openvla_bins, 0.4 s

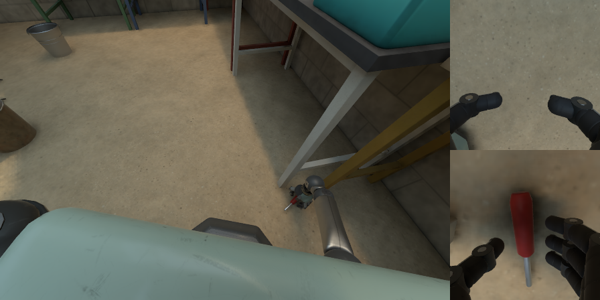R 408 276 927, 3 54 84, 62 65 -44, 46, tips 0 -33 145, 23 31 146, 0 31 146, -23 31 146. L -696 262 516, -17 61 77, -45 -74 50, 45, tips 0 33 129, 23 -103 129, 0 -31 131, -23 -102 130. Base. Head 10 56. Camera 966, 0 -56 -83

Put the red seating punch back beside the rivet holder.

129 133 137 128 128 128 93 128 128 128 128 128 128 128 128 128 128 128 128 128 128 128 128 128 128 92 128 128 128 128 128 128 128 128 128 128 128 128 128 128 128 128 128
